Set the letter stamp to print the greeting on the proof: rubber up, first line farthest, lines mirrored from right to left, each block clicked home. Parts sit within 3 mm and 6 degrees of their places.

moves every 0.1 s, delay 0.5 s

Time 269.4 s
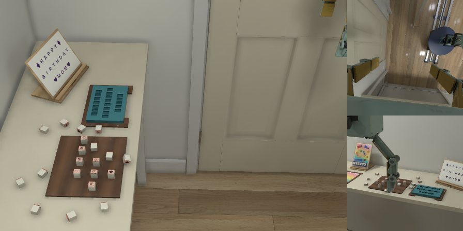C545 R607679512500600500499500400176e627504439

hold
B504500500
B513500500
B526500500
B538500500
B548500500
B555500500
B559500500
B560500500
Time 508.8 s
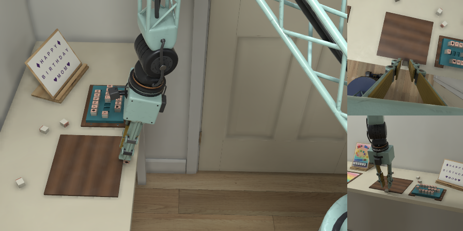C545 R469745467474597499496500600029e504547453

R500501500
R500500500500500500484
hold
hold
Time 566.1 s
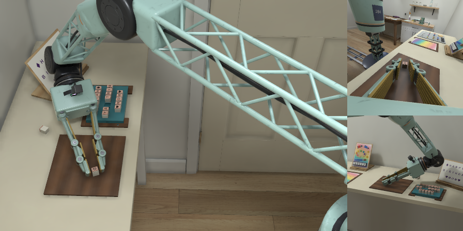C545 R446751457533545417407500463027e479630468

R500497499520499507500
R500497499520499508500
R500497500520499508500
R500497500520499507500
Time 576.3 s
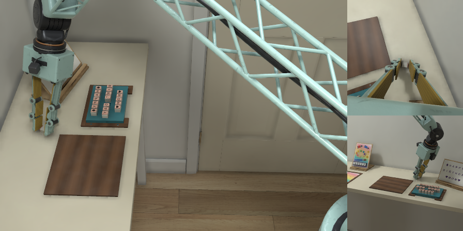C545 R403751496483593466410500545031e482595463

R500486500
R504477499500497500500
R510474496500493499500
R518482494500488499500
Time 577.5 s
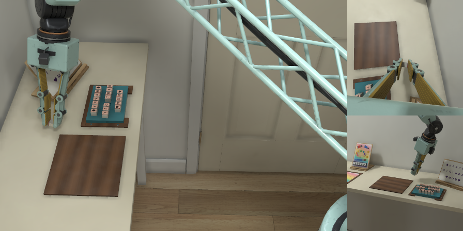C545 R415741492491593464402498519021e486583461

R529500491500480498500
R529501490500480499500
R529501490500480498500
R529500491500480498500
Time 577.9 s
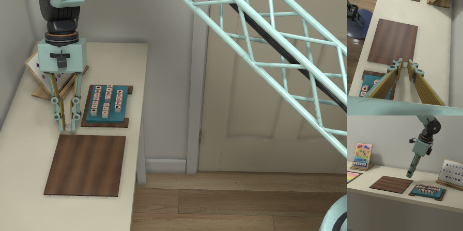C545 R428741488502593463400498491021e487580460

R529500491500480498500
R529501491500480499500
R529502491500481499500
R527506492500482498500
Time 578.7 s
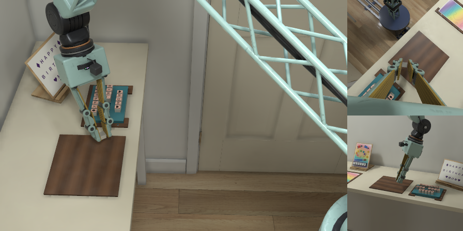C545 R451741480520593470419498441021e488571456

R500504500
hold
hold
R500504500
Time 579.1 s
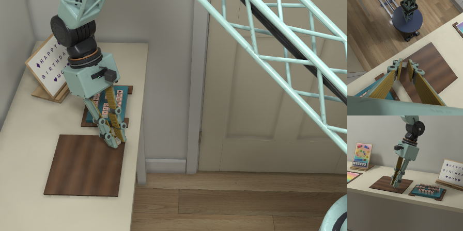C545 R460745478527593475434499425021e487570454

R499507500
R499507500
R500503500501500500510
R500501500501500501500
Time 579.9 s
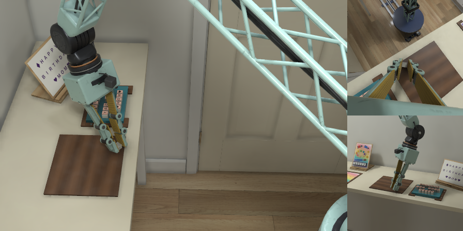C545 R460750478528592475434500425021e485574455

R500499500
R500493500
R500487500
R500481499499496499500
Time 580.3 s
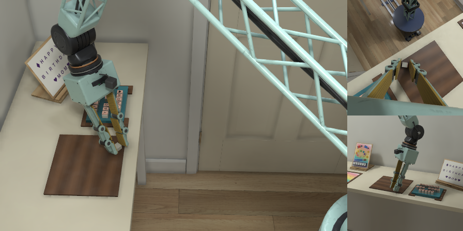C545 R460750478527593475434500425031e486573454

R500481499498491497500
R499488499497487495500
R499497499497484494500
R499501499497482493500
R499502497497482493500
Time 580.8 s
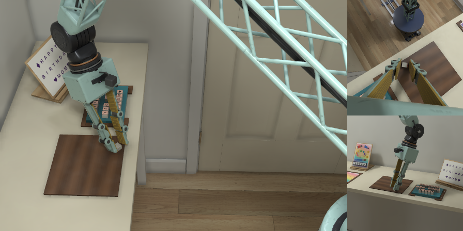C545 R460747478527593475434500425031e486571454

R499501498498482493500
R499501498498482493500
R499500498499482493500
R499500499499483493500
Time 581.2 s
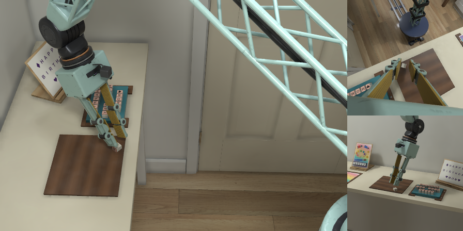C545 R460742477536591478448499415031e484571450

R499500499500482493500
R499501499500482493497
R499501497501482493500
R499500498502482493500
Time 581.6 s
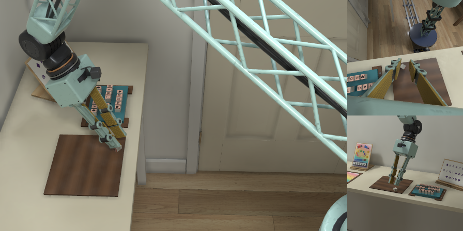C545 R459742476549586485472499404031e476576445

R499500498502482493500
R498500499502482494500
R499500499502482494500
R499500498503482493500
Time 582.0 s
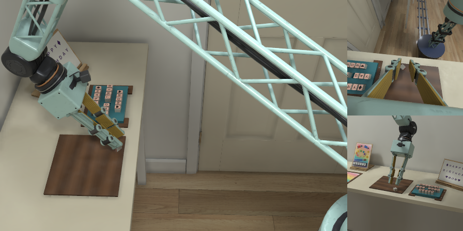C545 R459742476559580498498499400031e469580438

R499500498504482493500
R498501498504482494500
R499500498504482495500
R499500498504482495500
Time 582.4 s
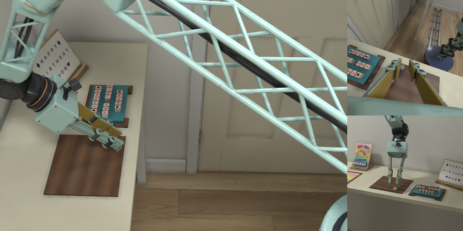C545 R459742475565574518527499404028e462582427

R498500498504482495500
R498500498505483495500
R499502498504487496500
R499503498503492497500
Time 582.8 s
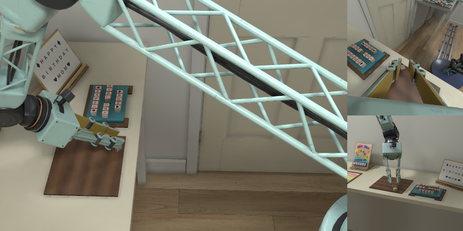C545 R458742475564567538551500414028e456583417

R499504500501496499500
R500504500
R501503501500500500500
hold
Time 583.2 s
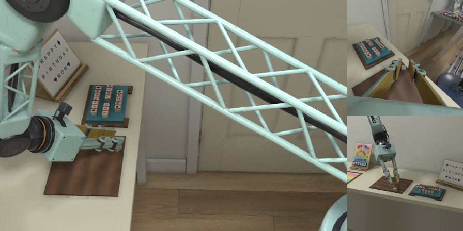C545 R457742474557559557571500430028e453584409

R500500500
hold
R500501500
R500508500500499500500
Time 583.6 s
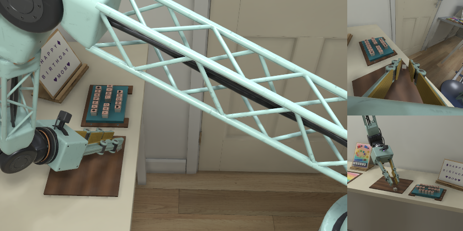C545 R457744474554558561575500434028e452585407

R499515501
R499515500500499500500
R500510500
R500505500
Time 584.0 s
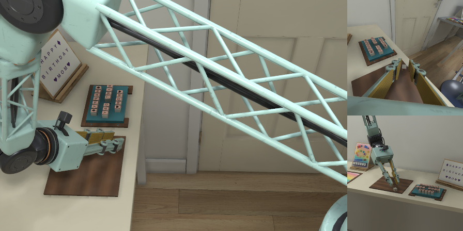C545 R457744474554558561575500434028e452585408

R500503500
R500501500
R500500500500500500481
hold
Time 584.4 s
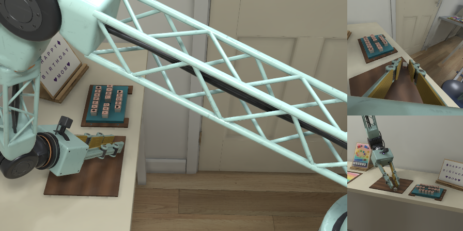C545 R457749474554557562575500434028e450590408

hold
hold
hold
hold
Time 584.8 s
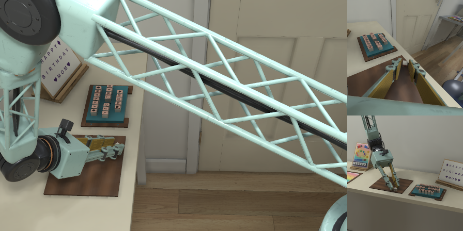C545 R457750474554557562576500435028e450591408

R500499500
R500493500
R500486501499500501500
R497481503497499503500
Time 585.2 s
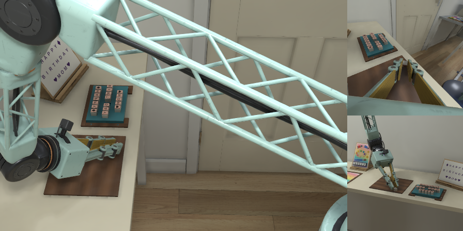C545 R457750474554557562576500435017e450591408

R493480506493499505500
R488486510489499509500
R486495513486498511500
R485501515484497512500
R484501514484497513500
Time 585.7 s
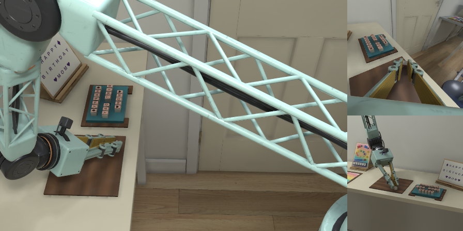C545 R457747474553558562576500435017e451588408

R484500514484497513500
R484500514483496513500
R484500515483496513500
R484500515483497513500
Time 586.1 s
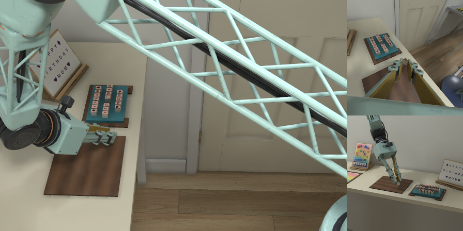C545 R452742479543573553578499437017e461571416

R484500514484497512500
R485500513484497512500
R486501513484497511500
R486500513485497511500
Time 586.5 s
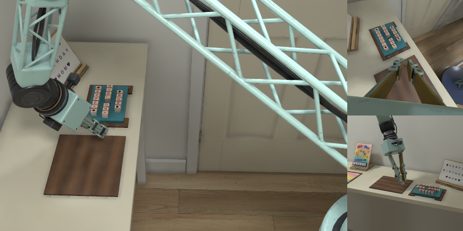C545 R445742485528589536581499441017e472563428

R486501513484498511500
R485501514483498511500
R484501514482497512500
R483501514482497512500
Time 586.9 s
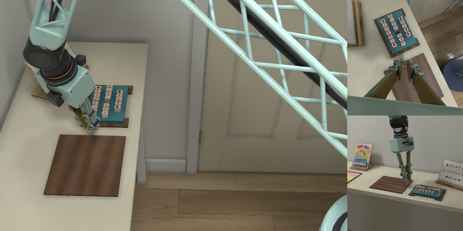C545 R439742489514597519583499445017e480560437

R483500514482497512500
R483501514482497512500
R484501513482497512500
R484501513482498511500
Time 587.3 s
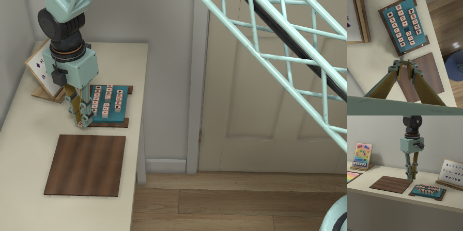C545 R433742496499600494586498449017e489566453

R485505512483498510500
R487514510485498509500
R491519507489499507500
R496519503
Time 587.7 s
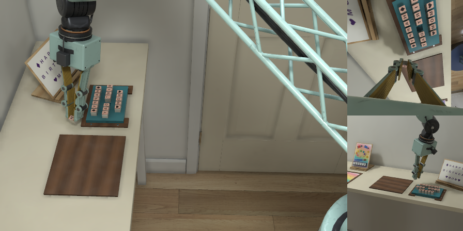C545 R426741502486594470589498454017e494580468

R499513500
hold
hold
hold
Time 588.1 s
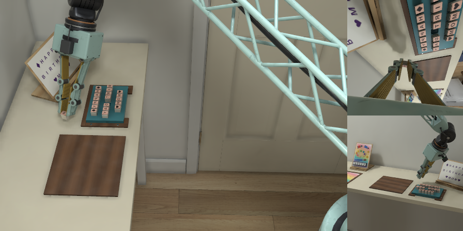C545 R420743507479585452590498457017e496597477

R500505499
R500508499500500500500
R500507500
R500503500500501501510
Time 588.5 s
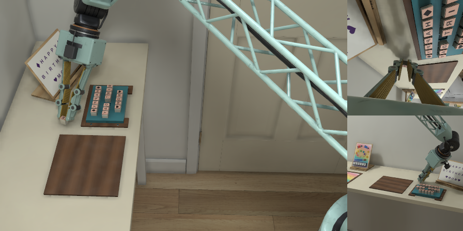C545 R420749508475582448590500457017e497605480

hold
R500500500500500500500
hold
hold
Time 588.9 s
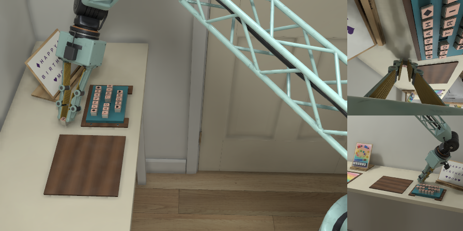C545 R419751507476582448590499457017e497607480

hold
R500500500501500500500
R499499499503500499500
R499498498506500497500
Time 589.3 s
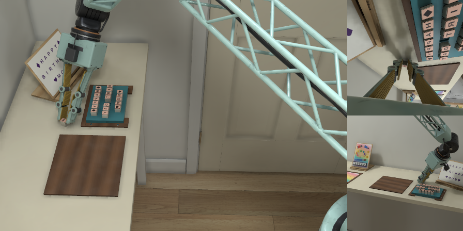C545 R419751507475582448590500457027e497607480

R498497497511500495500
R498497496514500493500
R498495495516500492500
R498495495516500491500
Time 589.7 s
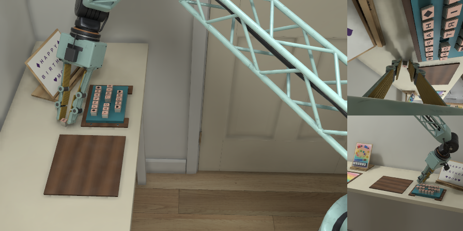C545 R419751507475583449590500457027e497605479

R498496496517500491500
R498497496517499491500
R498498495516499491500
R498498495516500492500
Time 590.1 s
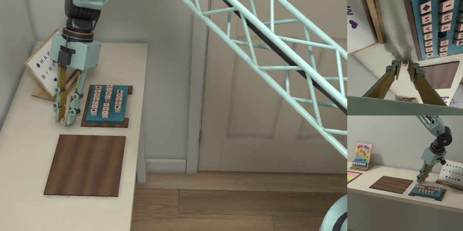C545 R419750506482592464590500456027e492593471

R498499497514500493500
R498499497510500495500
R499501499
R499502500
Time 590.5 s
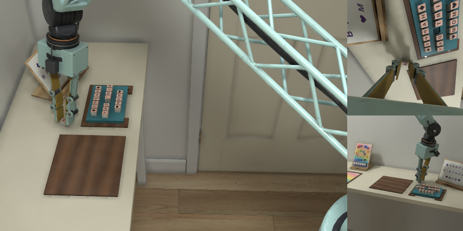C545 R418749504493599485590500456027e485582459

hold
hold
hold
R501500501501499499500
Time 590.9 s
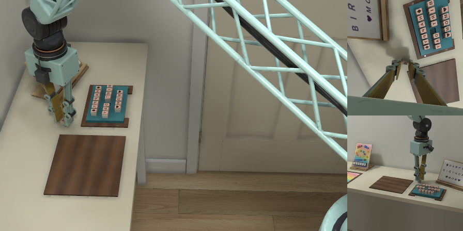C545 R417748503499600499590501456027e481578452

R501500501501499499482
R500500500
hold
hold
